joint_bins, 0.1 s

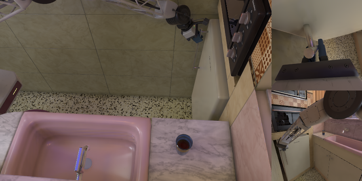R joints -30 46 20 59 -43 24 61, 1101 563 51, 64 4 -77, 7 -100 0, 12. Camera 1078 -391 1011, -19 50 -84, 96 25 -7

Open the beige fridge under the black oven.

128 126 130 130 126 127 131 21
